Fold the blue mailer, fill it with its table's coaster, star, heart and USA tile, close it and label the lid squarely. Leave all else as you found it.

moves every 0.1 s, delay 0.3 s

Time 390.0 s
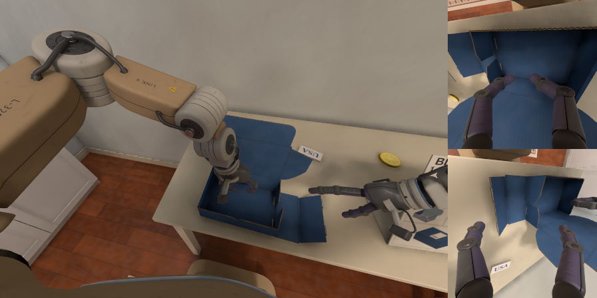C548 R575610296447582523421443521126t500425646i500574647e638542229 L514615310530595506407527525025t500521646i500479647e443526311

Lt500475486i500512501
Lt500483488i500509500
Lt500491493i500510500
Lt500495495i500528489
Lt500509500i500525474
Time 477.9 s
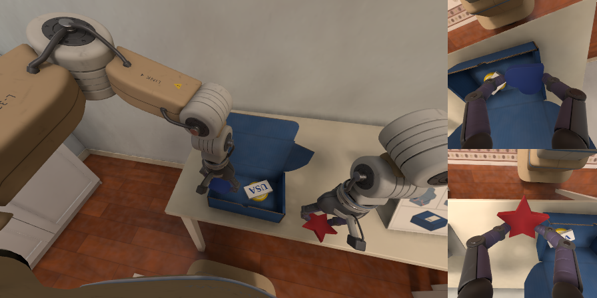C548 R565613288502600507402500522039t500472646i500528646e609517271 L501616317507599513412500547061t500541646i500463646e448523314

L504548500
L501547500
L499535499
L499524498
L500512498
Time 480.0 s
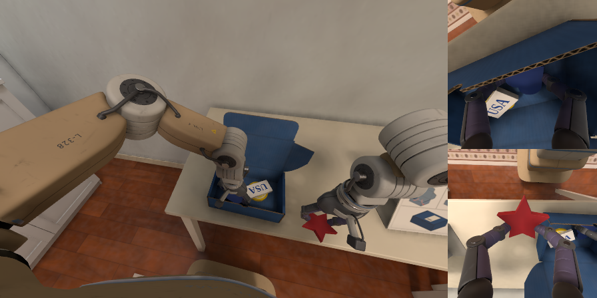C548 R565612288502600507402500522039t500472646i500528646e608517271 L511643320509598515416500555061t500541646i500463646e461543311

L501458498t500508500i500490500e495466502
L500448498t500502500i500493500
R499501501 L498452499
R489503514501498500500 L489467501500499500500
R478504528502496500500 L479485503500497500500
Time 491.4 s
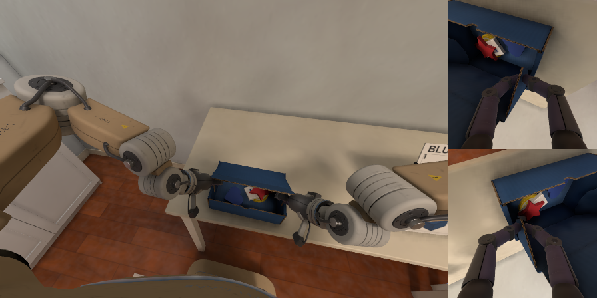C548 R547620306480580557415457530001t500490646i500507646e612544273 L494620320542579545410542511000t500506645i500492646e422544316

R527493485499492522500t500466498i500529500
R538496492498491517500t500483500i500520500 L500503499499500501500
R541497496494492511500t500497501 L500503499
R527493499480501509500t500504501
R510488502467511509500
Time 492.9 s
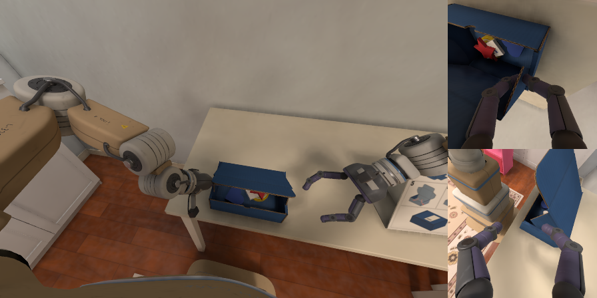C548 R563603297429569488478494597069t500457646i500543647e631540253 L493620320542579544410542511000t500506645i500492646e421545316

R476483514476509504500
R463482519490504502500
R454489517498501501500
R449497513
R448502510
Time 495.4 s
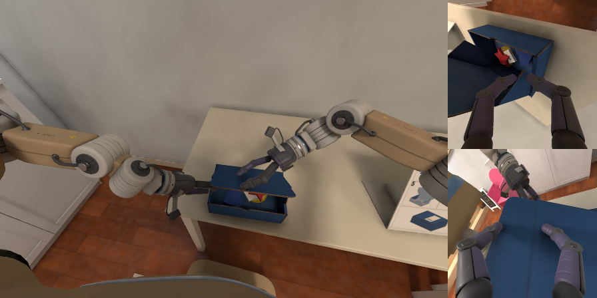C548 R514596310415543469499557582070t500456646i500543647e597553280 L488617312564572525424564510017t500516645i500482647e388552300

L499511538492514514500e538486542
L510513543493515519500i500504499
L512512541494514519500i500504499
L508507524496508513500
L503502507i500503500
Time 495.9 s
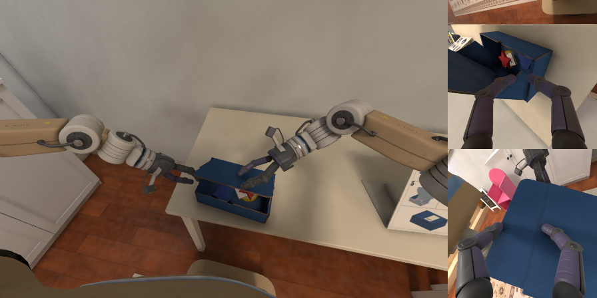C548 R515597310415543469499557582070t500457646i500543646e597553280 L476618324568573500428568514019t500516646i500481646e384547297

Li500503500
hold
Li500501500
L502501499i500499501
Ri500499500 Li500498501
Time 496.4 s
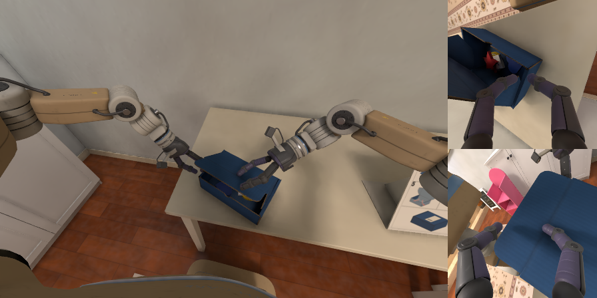C548 R514597310415543469499557582070t500457646i500544646e597553280 L478621334554583487419555519015t500516646i500485646e400543309

hold
Ri500498500 L502501499
L502501500i500497501
hold
hold
Li500497501
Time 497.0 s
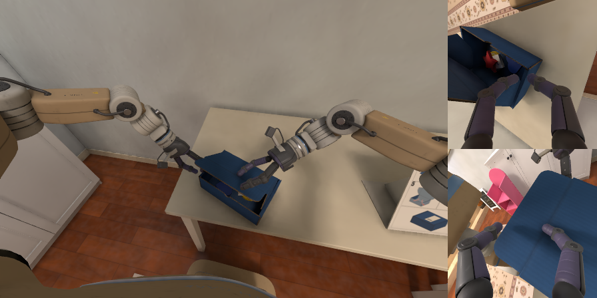C548 R515597310415543469499557582070t500457646i500544646e597553280 L478621334553584487419555520014t500516646i500486646e401543309

hold
L496506504499500497500
Ri500498501 L486517514498499490500i500497500
L482528517497499487500i500498500
L489535509498499488500i500500499
L501531499499499492500i500502500
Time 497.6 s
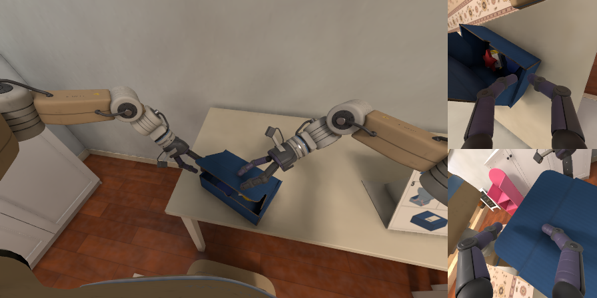C548 R514597310415543469499557582070t500457646i500543646e596553280 L477623336556581486421558519017t500516646i500483647e401543309

L508524493500500496500
R502501496i500501500 L510513489500500498500
R505501494 L508506486
R507501492i500501499 L505501483
R509501491i500501499 L505500480
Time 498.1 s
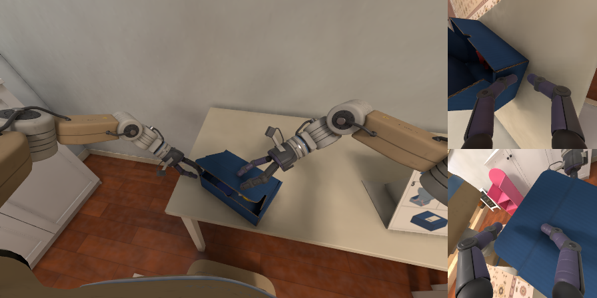C548 R515597310415543469499557582068t500457646i500542647e597553280 L475637339569571484431570516016t500516646i500484647e402556307

R510501491i500502499 L505500478i500499500
R511500490i500503500 L506501476
R512500490 L507501475
R512501490 L508500475i500498500e494500496
R512501491 L509500475e496498498
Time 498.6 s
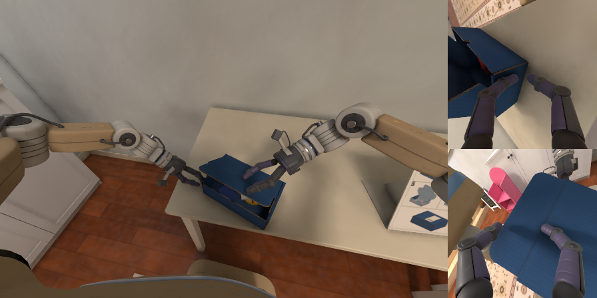C548 R519597307415543469499557582069t500457646i500542646e601554277 L478638330569571484431571516014t500516646i500485646e397558304

R512501491 L508500476i500497500
R509500493 L501498483500500502500i500497501
R504500495 L487494496501500504500
L483493503501500504500
Ri500499500 L490496502501500503500i500501500
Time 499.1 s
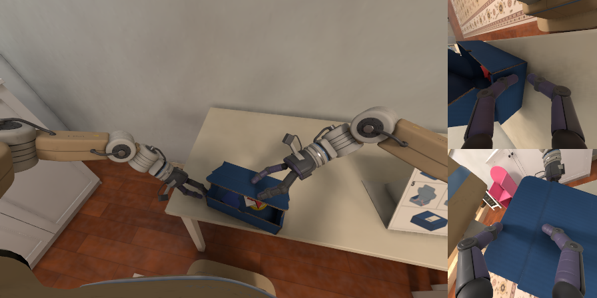C548 R525597303415543469499557582070t500457646i500543646e608555274 L481638317569571484431570516015t500516646i500484646e393558302

hold
R501501498
L501501499
hold
hold
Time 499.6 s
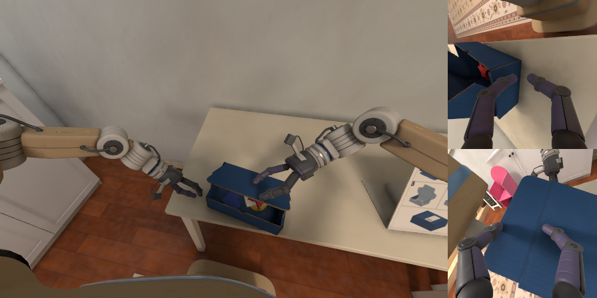C548 R525597303415543469499557582070t500457646i500543646e608555273 L476636318565575486427567516016t500516646i500484647e390555300

R500501497500501500500 L510496519501503502500
R500501497500502500500 L519492540501505504500
R500501497500502500500 L523490548501505505500
R500501497500502500500 L523490547502505505500
R499500497500502500500 L523490547502505505500
R499501497500502500500 L522490546502505505500
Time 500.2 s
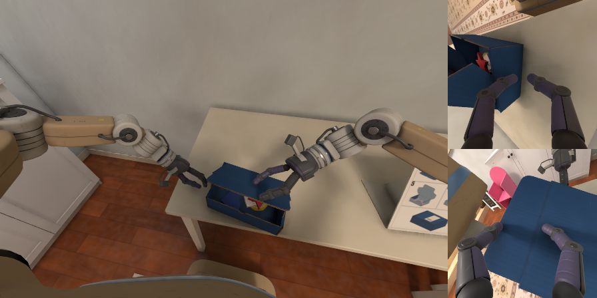C548 R525597303415543470500557582069t500457646i500543646e609556273 L481634329562577483426564520016t500516646i500484647e398554306

R499501496500502501500i500500501 L522492540502504505500e577489510
R500501496500502501500 L521494535502503504500e578498502
R500500497500502500500 L525494525502503503500e571511492
R499501497499502500500 L537496505503503502500e553512489
R499501497500502500500 L547502486e538509489
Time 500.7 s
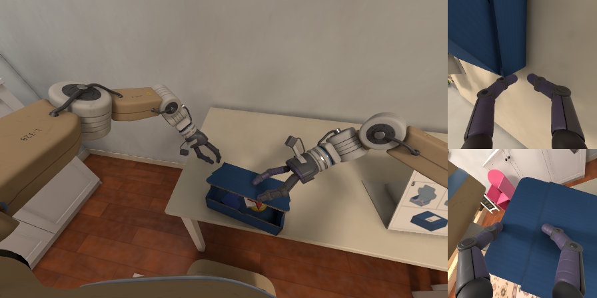C548 R524597302414543474503557582070t500457646i500543647e611558270 L492629353554582479423558528016t500516646i500484647e431548316

R499501496500502500500i500500499 L549507477501500501500e529506490
R499500497500502500500 L549507474e529507488
R499501497500502500500 L548507473
R500501497500502500500 L546506474
R500501497500503500500 L543506473
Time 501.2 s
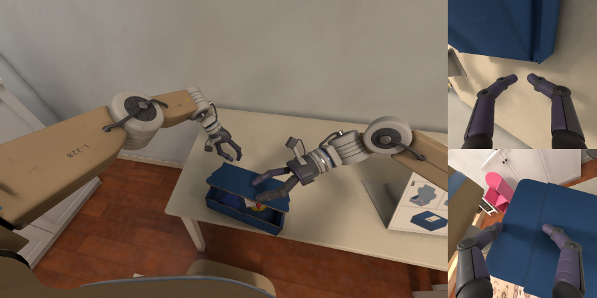C548 R524597302413543477507557582070t500457646i500544647e612560268 L514629353550584478423555532016t500516646i500484647e456551312

R500501497 L534505473e516503490
R499501497500502500500 L519503474e497492503
R498502496503502499500 L506500479e489489509
R497504494510501496500 L500499487
R497507491518500493500i500500501e510495493
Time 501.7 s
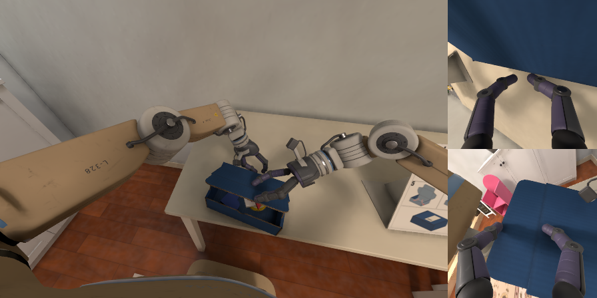C548 R523597301412543480510557582070t500457646i500543646e614562266 L536632340550584479423554532016t500516646i500484647e470554305

R497510490524500490500
R498511492527500489500
R499512494528500489500 L499500497
R500512496528501488500
R501512498526502488500
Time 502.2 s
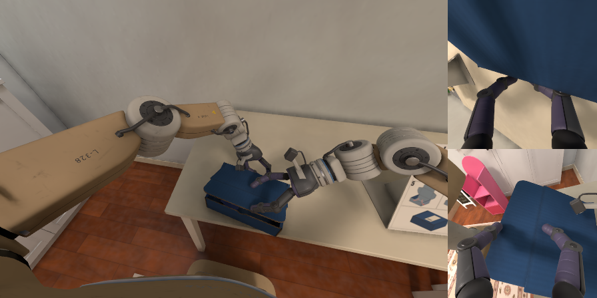C548 R522600299418557496516530594071t500456646i500543647e618562263 L537632337551584479423555532016t500516646i500484647e466551308

R502513501523504487500
R505514505519506487500t500509501
R507513510514508488500t500515501
R509513515508510490500t500520501
R510512518503511492500t500527501
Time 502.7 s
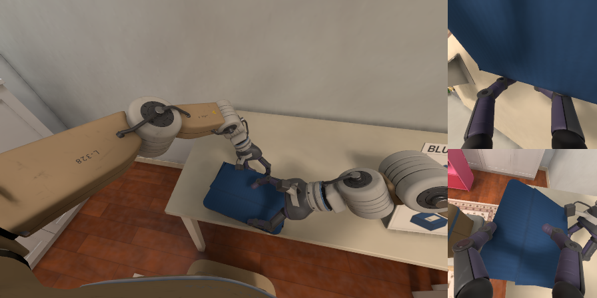C548 R522606298432568527520482596083t500444645i500543647e620563260 L537632337551584479423555533016t500517646i500484647e466551308

R510512520498510495500t500532500
R509512517493509497500t500526498
R509510514490508498500t500507499i500498499
R508508513490506499500t500497500i500490499
R507507511492504500500t500494500 Lt500499500
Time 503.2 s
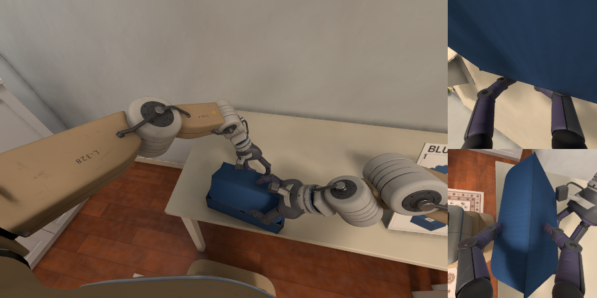C548 R526612305447575539531474592067t500460646i500543647e616564264 L537632337551584479423555532016t500517646i500484647e467551307

R505506508495502501500
R503504504497501501500i500496500
hold
Lt500499499
Rt500504501i500499501
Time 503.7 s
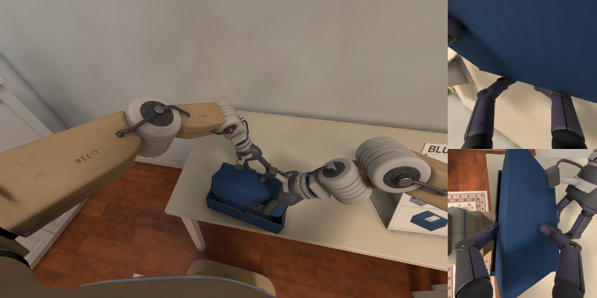C548 R529615310450580533537486592070t500452646i500539646e614562267 L537632337551584479423555532016t500517646i500484647e467551308

R501504499500500500500t500502501i500501501
R502507499503499499500t500502500i500502500
R501509498506499497500i500501500e501502499 Lt500498500
R501511497508499496500t500507500i500497500
R500512496510500496500t500508500i500492499
R500513494511500496500t500512500i500488499 Lt500499500
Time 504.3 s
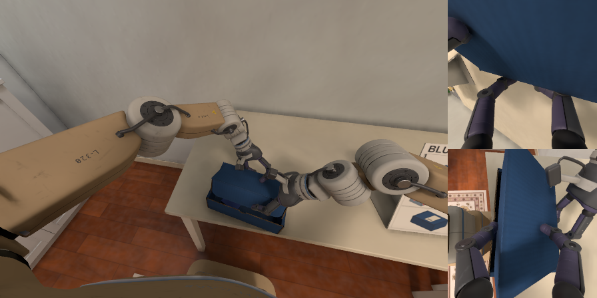C548 R529616310450579535536483592074t500450646i500540646e614562266 L537632337551584479423555532016t500517646i500484647e466551308

R499512493t500509500i500491499 Li500500499
R498508490493500502500t500505500i500494500
R497505489482500507500t500503500i500495500
R498505492480500508500t500502500i500493500
R499507495482500507500t500505500i500486499
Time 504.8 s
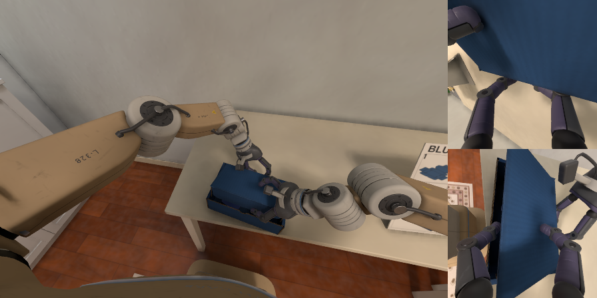C548 R528621308454577545534469589069t500455646i500541646e614567264 L537632337551584479423555532015t500516646i500484646e466551308

R500508496484500505500t500507500i500483499 Li500500501
R500508497486500505500i500482499 Lt500501500
R500509497490500504500t500508499i500482498
R500507498493500502500t500499500i500505501
R500505498496500501500t500495500i500513501
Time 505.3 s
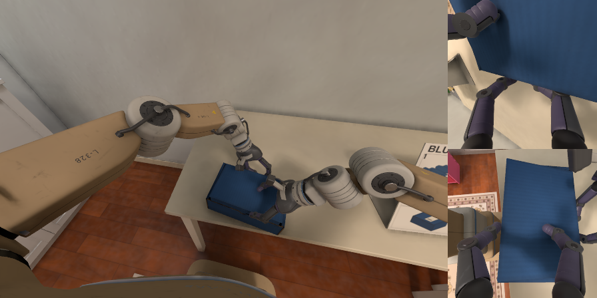C548 R527622305445581522536499593067t500457646i500540646e614566265 L537632337551584479423555532015t500515646i500484646e466551308

Ri500516501
R501502499i500515500
Ri500513500
R501501499500500500500i500511500
hold
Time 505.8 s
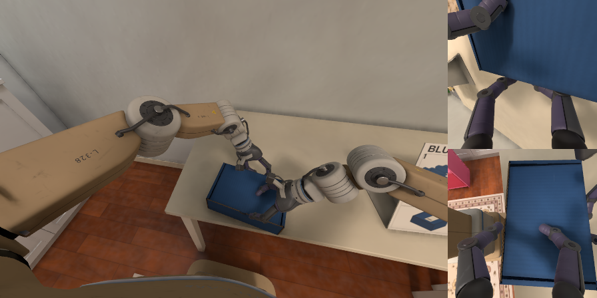C548 R527624305443581516536507593065t500457646i500539646e613566265 L537632337551584479423555532016t500516646i500484647e466551308

hold
Ri500503501
Ri500502501
Ri500501501
R500503500i500500501
R501504501498500501500i500499500
Ri500499500
Ri500499500
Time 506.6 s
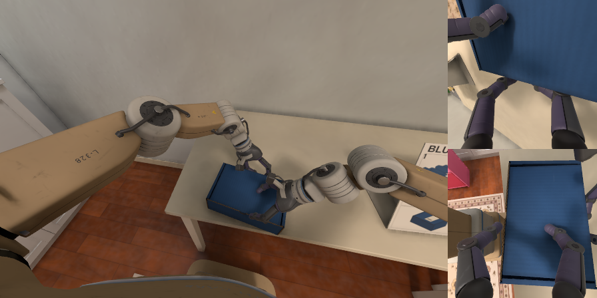C548 R527624304443581516536506593074t500457646i500548647e613566265 L537632337551584479423555532016t500516646i500484647e466551308

Ri500499501
Ri500499501
R500501498t500506500i500494500 L500496498
R501485501t500512500i500488500 L501478501
R502467504501500500500t500512500 L498461503501500501500
R502464504510499497500t500512500i500488500 L485461496502498504500
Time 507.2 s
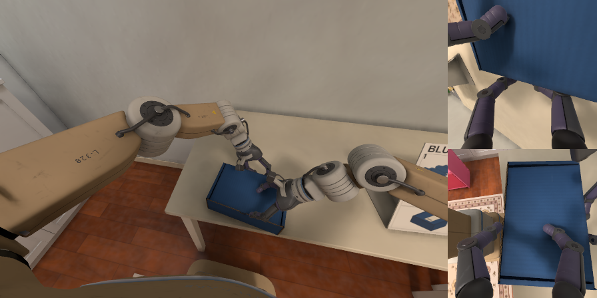C548 R527624305443580516536507593072t500457646i500545647e613566265 L537632337551584479423555532016t500516646i500484647e466551308

R500471502521498494500t500512500i500488500 L470470486503497508500
R497484500528497492500t500505500i500488500 L458482479504497511500
R496494499532496492500t500504500i500495500 L453492477505497512500
R497499498533496492500t500502500i500495500 L453496476505496513500e469478504
R497500497531496493500t500509498i500490497 L456497477505496513500e476479501
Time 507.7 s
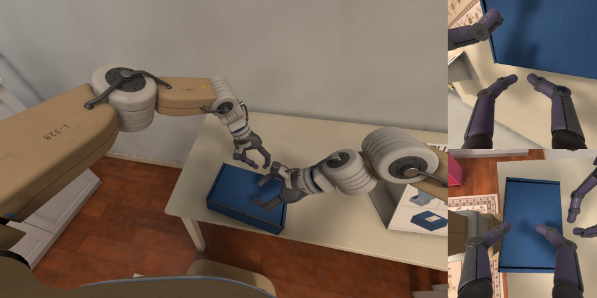C548 R527610307446580527534491594039t500474646i500530647e614559267 L531617336546587483419549532016t500516646i500484647e455537313

R498500498526497494500t500501500i500497500e505536472 L463498480504497511500e482484499
R499501498520499495500 L472499485502498508500e489489499
R499501498517499496500 L477499488501498507500
R499501499516498497500 L479499488502498506500
R500500500517498497500i500501500 L477499487502498506500
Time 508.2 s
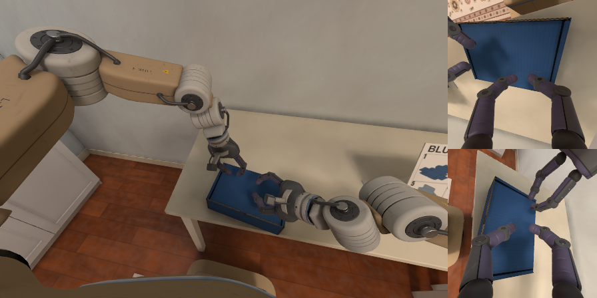C548 R526608308452561563523439576020t500482645i500518645e616572259 L507613325528596495409529530016t500516646i500484647e438526316

R501501500519499496500 L475498487503498507500
R502502501521500495500e479530460 L474498487503498508500
R502502501523500495500 L471498484503497509500
R500502501528498494500 L464497481504497510500
R500502500529498493500 L463497481504497510500
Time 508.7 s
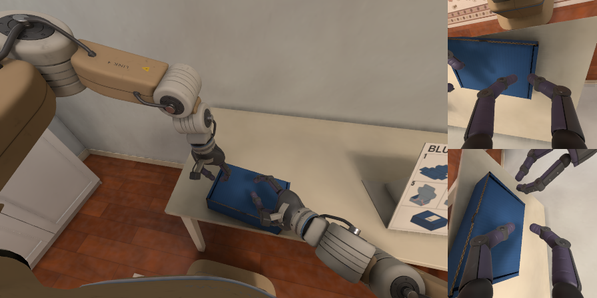C548 R524607308453544577515418556025t500479646i500521647e611595234 L494611320518598500405517527016t500516646i500484647e433522315

R500501499518499496500 L478498488503498507500
L493500495
R501501499501500500500 L500501499
hold
hold
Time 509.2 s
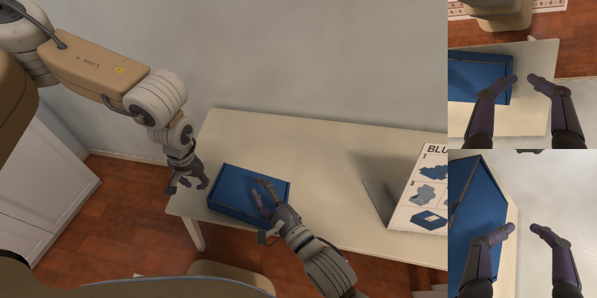C548 R524607309454514587504402518026t500479646i500521647e606602222 L478610312503600507403501523016t500516646i500484647e429517314

hold
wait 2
R501501500
hold
R501500500
hold
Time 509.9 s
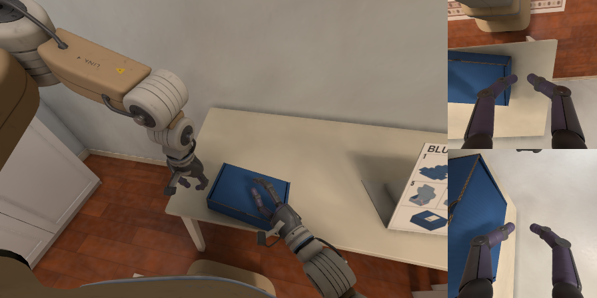C548 R524607309454514588504402518026t500479646i500521647e606602221 L477610312502600507403500523016t500516646i500484647e430517314

hold
hold
B499496500
B499490500
B498483501
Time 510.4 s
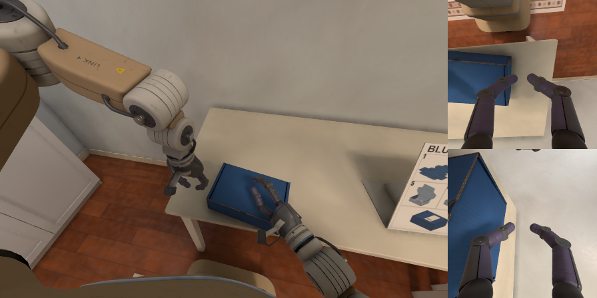C548 R524607310454514588504402518026t500479646i500521647e606602222 L477610312502600507403500523016t500516646i500484647e430517314

B497476501
B497470501
B497464500
B496459500
B495453501
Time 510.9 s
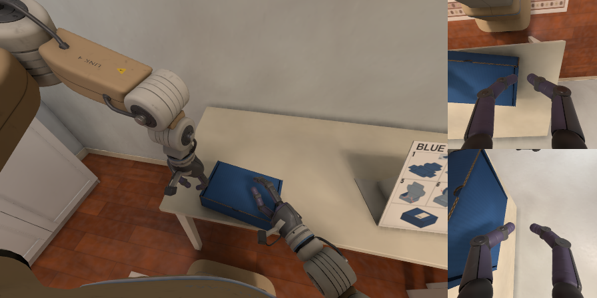C548 R525607310454514588504402518026t500479646i500521647e605602222 L478610312502600507403500523016t500516646i500484647e429517315

B495450501
B495445501
B494442501
B493436501
B493435501
